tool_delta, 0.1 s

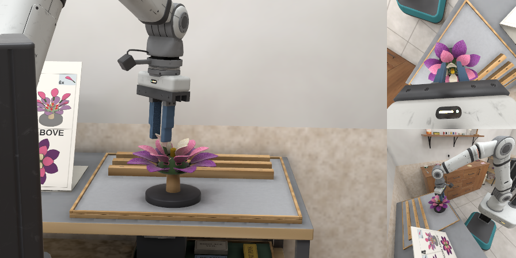R -62 311 1249, -5 100 -5, -66 0 75, 25. Camera 464, 0 23 97, 100 -1 0

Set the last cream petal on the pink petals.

R497500506501498501496
